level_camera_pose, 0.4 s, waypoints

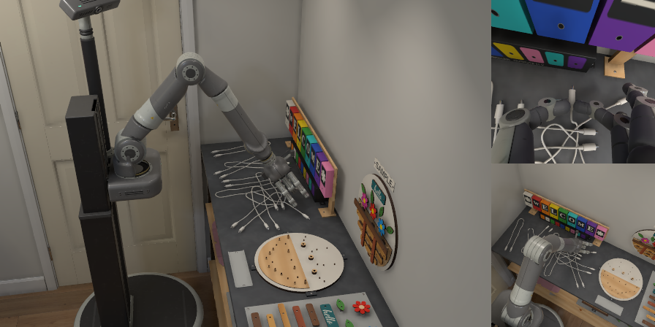R 191 1237 1903, 57 82 5, 23 -10 -97, 4, tips 0 -17 159, 30 96 176, 0 10 161, -30 97 176. Base. Camera 2144, 0 50 86, 100 1 0
R548809726557582505523490403004t500500500i500500500m500500500r500500500 B500500500

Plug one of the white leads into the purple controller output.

R556812727556583501516490402000t500515491i500504498m500479486r500504498
